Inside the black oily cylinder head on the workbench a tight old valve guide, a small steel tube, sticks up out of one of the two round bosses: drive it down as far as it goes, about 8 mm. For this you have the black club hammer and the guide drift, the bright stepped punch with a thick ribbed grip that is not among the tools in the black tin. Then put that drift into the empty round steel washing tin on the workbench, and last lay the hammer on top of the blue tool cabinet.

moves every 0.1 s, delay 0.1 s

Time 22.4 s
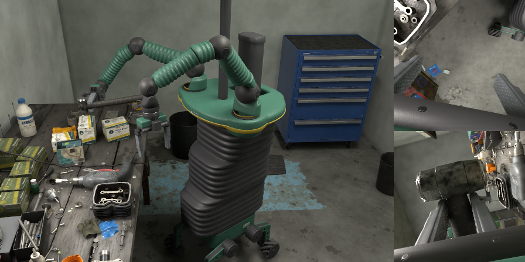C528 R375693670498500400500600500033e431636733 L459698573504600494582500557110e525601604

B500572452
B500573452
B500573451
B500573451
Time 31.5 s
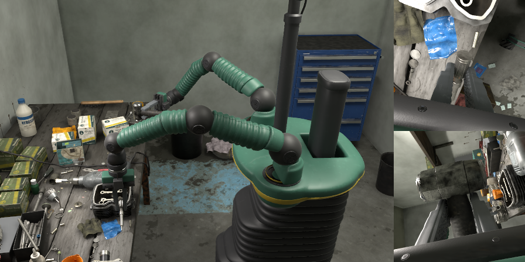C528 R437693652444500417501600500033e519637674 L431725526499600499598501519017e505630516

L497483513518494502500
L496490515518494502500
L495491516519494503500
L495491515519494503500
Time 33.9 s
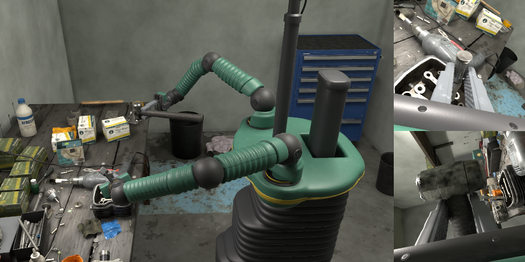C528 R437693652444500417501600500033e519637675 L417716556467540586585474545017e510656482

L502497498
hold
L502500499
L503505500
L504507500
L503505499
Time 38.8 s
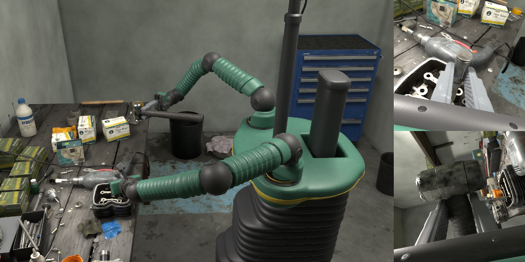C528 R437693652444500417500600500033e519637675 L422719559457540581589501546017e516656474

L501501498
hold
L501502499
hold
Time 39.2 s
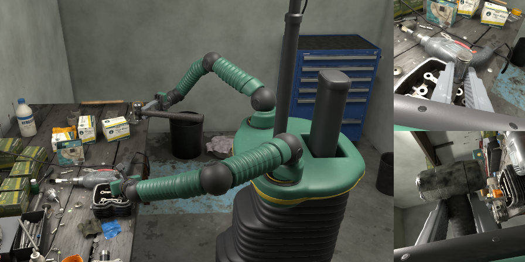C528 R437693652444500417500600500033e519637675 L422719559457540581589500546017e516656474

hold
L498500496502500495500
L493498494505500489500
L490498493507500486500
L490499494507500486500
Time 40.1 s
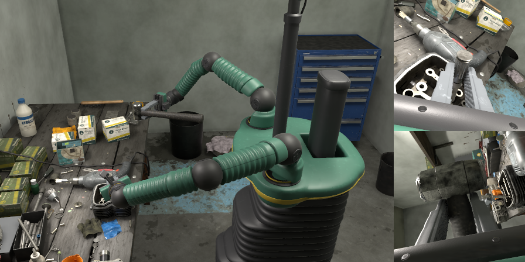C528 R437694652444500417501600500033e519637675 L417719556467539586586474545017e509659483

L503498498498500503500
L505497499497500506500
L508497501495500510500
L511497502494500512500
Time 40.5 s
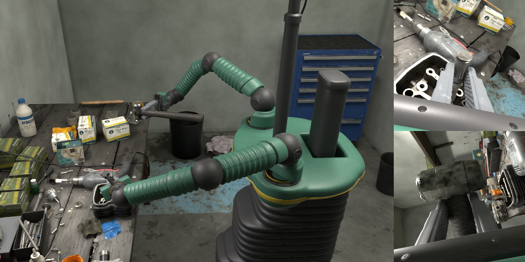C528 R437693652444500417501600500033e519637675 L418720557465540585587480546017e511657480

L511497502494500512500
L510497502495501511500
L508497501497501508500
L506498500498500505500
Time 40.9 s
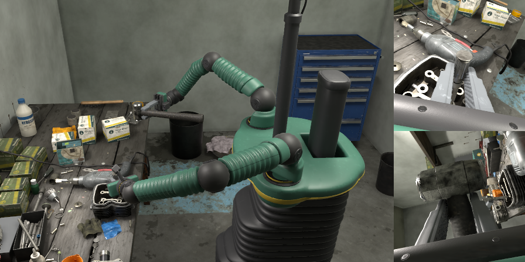C528 R437693652444500417501600500033e519637675 L421719559458541581588498547017e515656475

hold
hold
hold
L502499498
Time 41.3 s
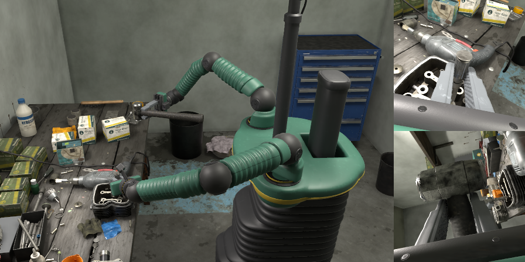C528 R437693652444500417501600500033e519637675 L422720559457541581588501547017e516656475

L502501498
L502503498
L502504499
L502503498e498509501
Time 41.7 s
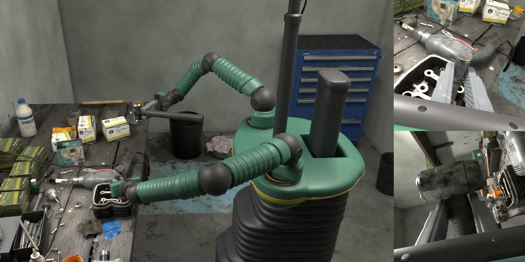C528 R437693652444500417501600500033e519637675 L422722559457541581588501547017e515657475

L502502498
hold
hold
hold
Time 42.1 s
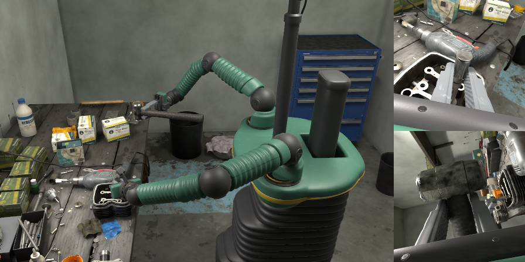C528 R437693652444500417501600500033e519637675 L422723559457541581588500547017e515659474

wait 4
L502497498500500500540
L502497498500500500540
L502497498500500500540
hold
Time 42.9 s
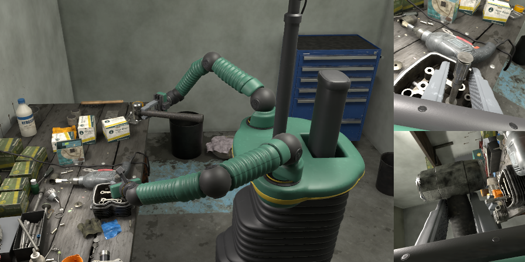C528 R437693652444500417501600500033e519637675 L422723558457541581588500547046e515659475

L502498499
hold
hold
hold
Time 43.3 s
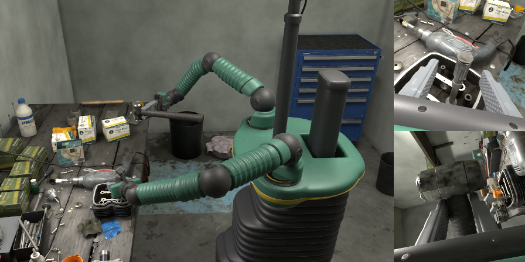C528 R437693652444500417501600500033e519637675 L422723559457541581588500547064e515659475

L504496496
L506494492
L510491486500501501500
L515487480499502501500
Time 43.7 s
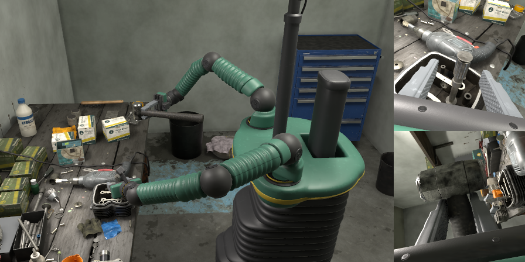C528 R437694652444500417501600500033e519637675 L423722557457541581588500547064e517657472

L518484481497504502500
L521484489494507504500
L522485498491509506500
L523486503488511507500
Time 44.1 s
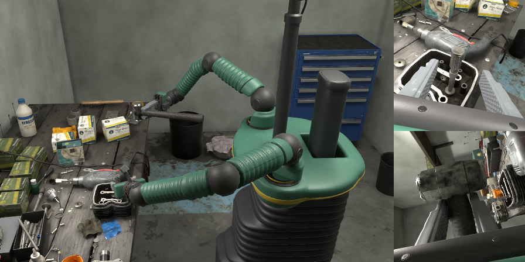C528 R437693652444500417500600500033e519637675 L430716551461544581591507540064e522648469

L523486506487512507500
L523486507487513507500
L523486507487513507500
L523486506488513507500
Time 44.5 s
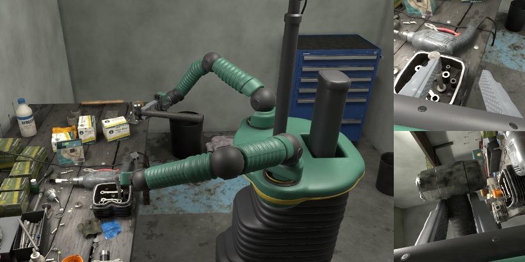C528 R437693652444500417501600500033e519637675 L438711554469556577595523521064e524635473

L522486505488512507500
L522486505487512507500
L522486506487512507500
L522486506488513507500
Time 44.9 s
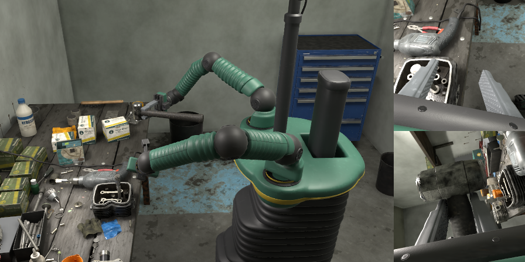C528 R437693652444500417501600500033e519637675 L447706557476567570594534500064e527622479

R502495495 L522486505488513507500
R502495489500499501500 L522486505487512507500
R501495478500496501500 L522485505487512507500
R500495466500494501500 L522485505487512507500e511477519
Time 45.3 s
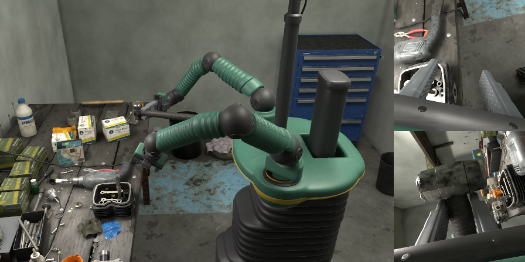C528 R437693649445500416500600500033e518636673 L455701560480577561588542476064e531610487

R499495454500493500500 L521486505487512507500e512479519
R498495446500492500500 L521486504488512507500e513478522
R498495442500491501500 L521485504488512507500e514478524
R498495442500491501500 L521485504487512507500e515480523
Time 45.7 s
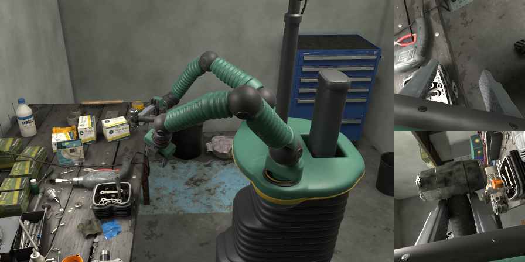C528 R435693630455501411501600500033e513634666 L463696562481585549577544454064e538600495

R499496443499491501500 L522485505487512506500e516482523
R499495443499491501500 L521485505487512507500e518483524
R499495443500491501500 L521485505487513507500e520484524
R499495443500491501500 L521485505488512507500
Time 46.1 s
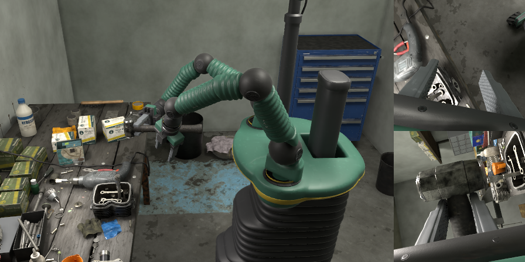C528 R434693606467500406500600500033e507634657 L471691565480591535563540433064e547592505

R499495442500491501500 L521485504488512507500
R498496442500491501500 L521484504487512507500
R498495443499491501500 L520484505487512507500
R499496444499491500500 L520484505488512507500
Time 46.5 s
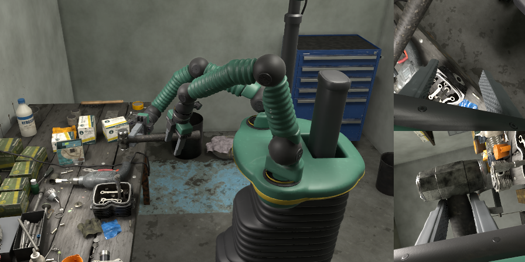C528 R433693583480500402500600501033e502638647 L479685567475594522546531417064e558586517

R499496447500492500500 L518488508489511506500
R499496452500493501500 L514494511490509505500
R499495462499495501500 L510498514494506503500
R499496474499496501500 L504502513497503502500
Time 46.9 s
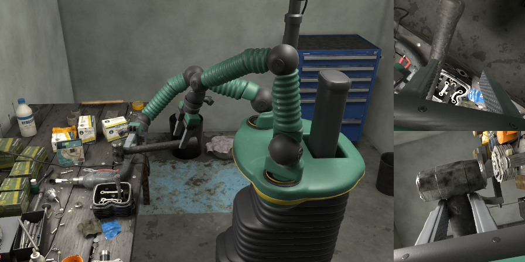C528 R432693562492500400500600500033e497643637 L484682572470595511531521407064e564585525

R500496486 L501503509
L501502504
R502495500
L504497499500500500500
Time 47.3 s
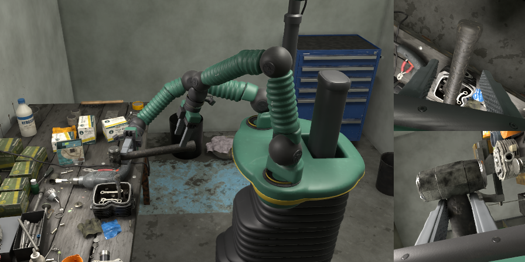C528 R431693556495500400500600500033e497644635 L484684575469595510529519406064e560586522

hold
hold
hold
hold
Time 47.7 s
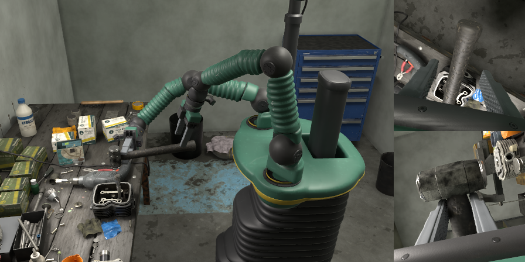C528 R431693556495500400500600500033e497645635 L484684575469595510529519406064e560586522

L503498500
R502496501
hold
R502496500 L503498499
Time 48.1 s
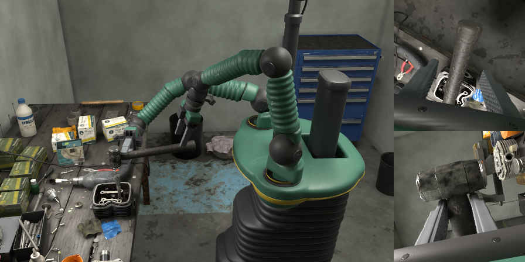C528 R431694557495500400500600500033e497645635 L484684575469595510529519406064e560586522

hold
hold
L502509501500500500490
L500521504
L499533507
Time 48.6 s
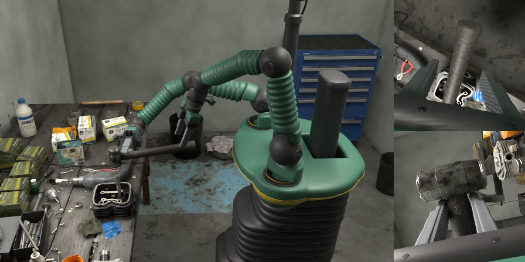C528 R431693557494500400500600500033e497645635 L484687576470595510530519406054e555587521

L498539508
L500540509
L501536508
L501528506e474512507
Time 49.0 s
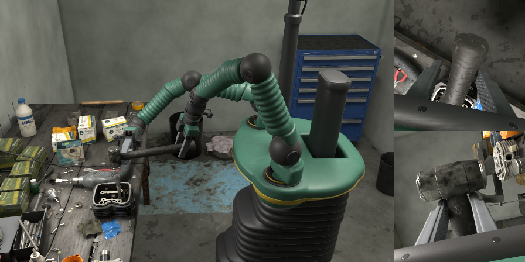C528 R431694557494500400500600500033e497645635 L482703579470595510530519406054e541592524

L501520504
L501510501
hold
hold
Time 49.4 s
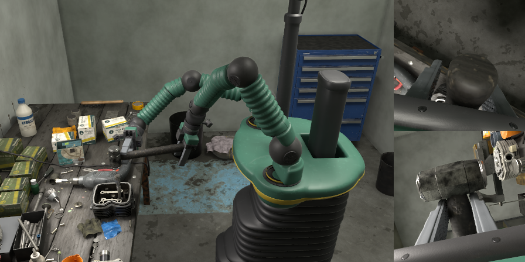C528 R431694557495500400500600500033e496645635 L482711581470595510530519406054e537594525

L503497500500501500500
hold
hold
hold
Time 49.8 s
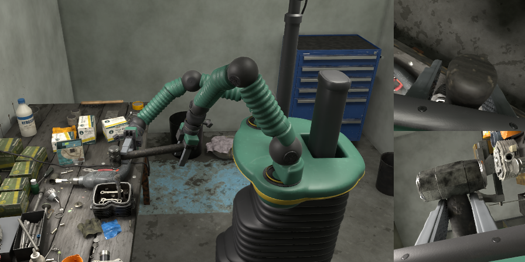C528 R431694557495500400500600500033e496645635 L482711581470595510529519406054e537594525

hold
L502498499500500501460
L502498499500500501460
L502498499500500500460
L502498500500500500462
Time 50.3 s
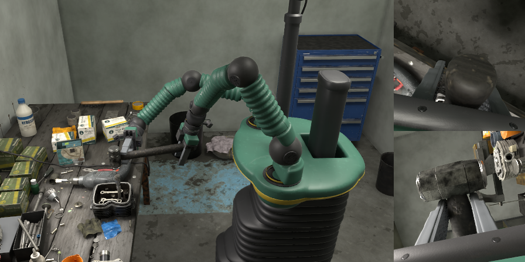C528 R431693557495500400500600500033e496645635 L482711581469595510529519406032e537594525

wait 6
L501498500
hold
hold
hold
R503496499500500500510
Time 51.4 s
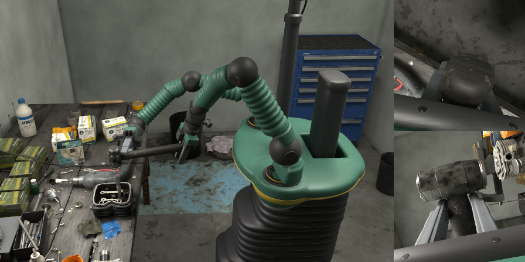C528 R431693557495500400500600500033e496645635 L482711581470595510529519406032e537594525

R503495499500500500506
hold
R504493500
R510495501
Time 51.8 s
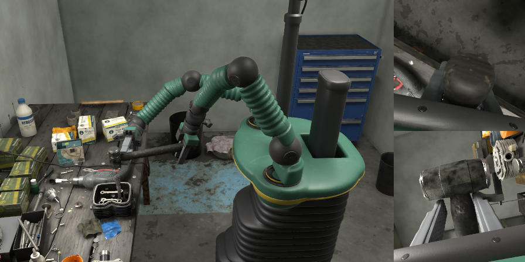C528 R431693557495501400500600501041e497644635 L482711581469595510529519406032e537594526

R518495502500500500500e505486503
R529496503501500500500e507478504 L501499499
R536496504e509476507
R540496505501500500500e511475508
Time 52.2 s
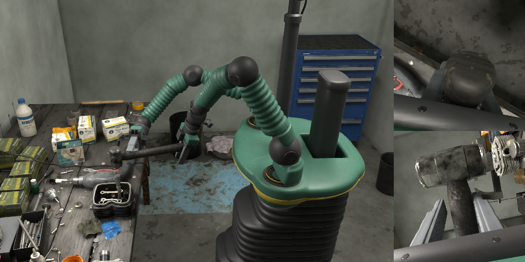C528 R440693558494502400500600502041e499636637 L482711581469595509529519406031e537594526

R540496506502499501500
R542496505
R539496505
R534496504501499500500
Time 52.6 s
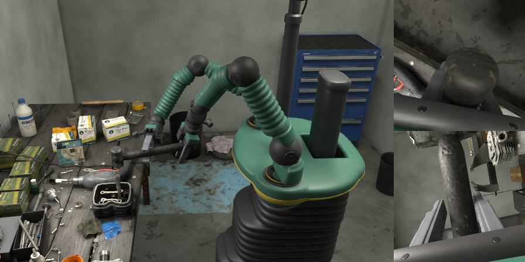C528 R454694560493503400499600503042e504627640 L483710581469595510529519406031e537594526

R527495504501498500506
R517494502
R508494500501499501500
hold
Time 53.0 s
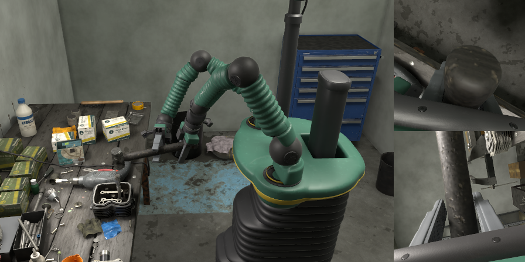C528 R460694562494504400499600504042e506625641 L482710581470595510529519406031e537594525

hold
hold
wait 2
R503496499508500503490
R503498500514500505500
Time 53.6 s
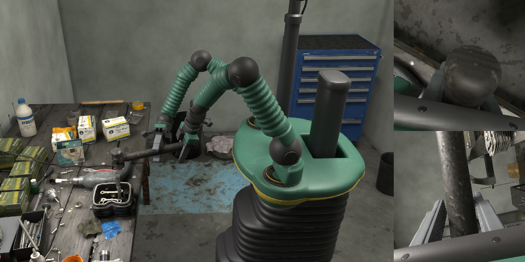C528 R461694562494505400499600505042e507623640 L482710581470595510529519406031e537594525

R503495499511500504462
R504495500505500502500
R503494500
hold
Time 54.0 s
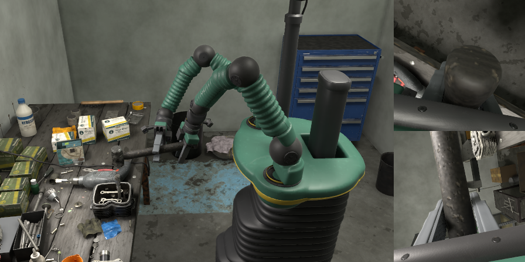C528 R461695561494518402496598518035e509618638 L482710581469595510529519406031e537594525

hold
hold
hold
R503485499499500508500 L501498497
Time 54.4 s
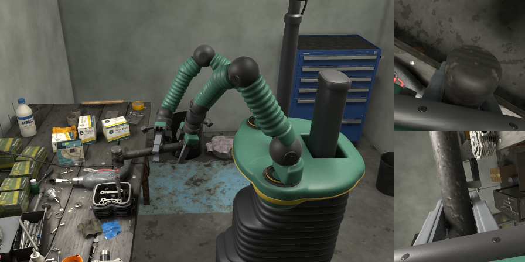C528 R461695562494518402496598518035e509618638 L482710581469595510529519406031e537594525

R502476498497500513500 L501496496
R502470497496500516500 L502495495
R502468497496500516500 L503495495
R502468498496500516500 L503494495
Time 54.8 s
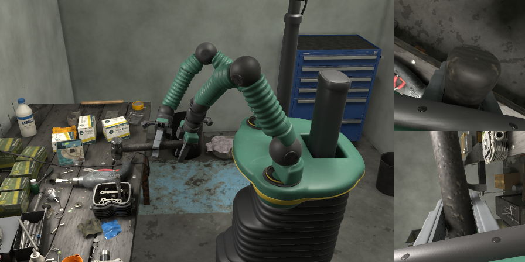C528 R461687560491512401480597513035e512615639 L482708581469595510527519406031e539593524

R500483498 L501503494
R496553499505500487500 L495544493
R495610501511500467500e455568489 L491577494e452533526
R497550503505500484500 L495534497502498500500e481513511
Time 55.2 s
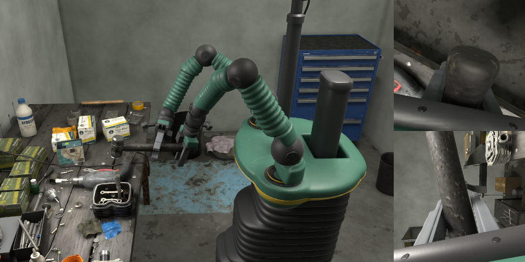C528 R460705559494517402493598517035e503628638 L481722579469595509529519406031e530599529

R502441502496501517500 L502467499e520485486
R509407501493501526500 L513440498e532477478
R513433497495499519500 L517467496
R502535500504500489500 L503528495
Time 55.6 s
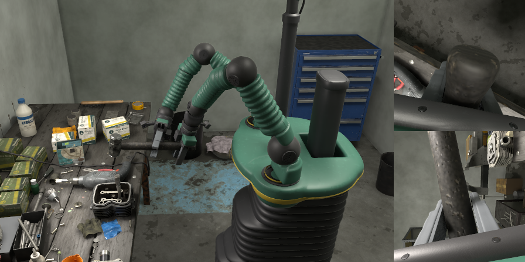C528 R462684559491509401471595511035e512614639 L483708580469595510527519406031e538593524

R489607502510500466500 L488574495e456532527
R489554504505500483500 L489537498e482514512
R499443503494500516500 L501468500e521485486
R511407503494501527500 L516438499
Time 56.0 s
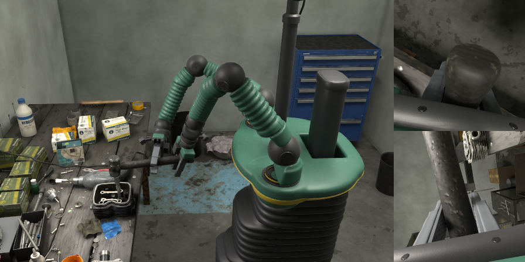C528 R457700560492514401487598515036e507622639 L477718580470595511528519406031e534596527

R516431497495499520500 L520465497
R502534499504499490500 L504528495
R487608501510500466500e456568490 L488575495e455532527
R486555504505500483500e479532495 L489537498e482513512
